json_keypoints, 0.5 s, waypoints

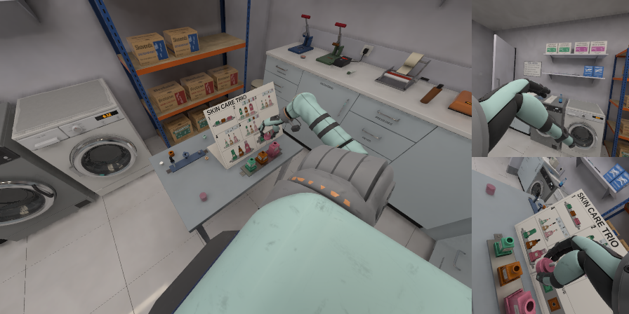R 277 -545 161, 0 0 -100, 94 35 0, 25, tips 13 20 104, 20 58 105, 5 58 105. L 283 452 471, 65 -61 -46, -76 -51 -40, 81, tips 13 10 103, 18 -89 104, 3 -89 105. Base. Head -49 51. Camera 43 -57 656, 41 -47 -78, -75 -66 1
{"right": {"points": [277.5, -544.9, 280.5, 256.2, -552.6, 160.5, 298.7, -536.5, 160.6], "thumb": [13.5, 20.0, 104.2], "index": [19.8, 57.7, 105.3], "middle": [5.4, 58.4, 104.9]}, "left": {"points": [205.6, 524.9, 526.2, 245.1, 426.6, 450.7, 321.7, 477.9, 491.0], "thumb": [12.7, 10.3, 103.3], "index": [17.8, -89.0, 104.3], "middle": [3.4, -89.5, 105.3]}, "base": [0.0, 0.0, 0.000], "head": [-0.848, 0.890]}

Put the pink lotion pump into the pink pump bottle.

{"right": {"points": [251.1, -602.4, 242.0, 237.5, -609.6, 122.0, 264.4, -594.4, 122.0], "thumb": [14.5, 39.0, 98.3], "index": [18.9, 46.8, 102.6], "middle": [5.1, 50.6, 102.1]}, "left": {"points": [205.8, 524.3, 526.3, 245.3, 426.0, 450.8, 321.9, 477.3, 491.0]}, "base": [0.0, -0.1, 0.000], "head": [-0.847, 0.891]}
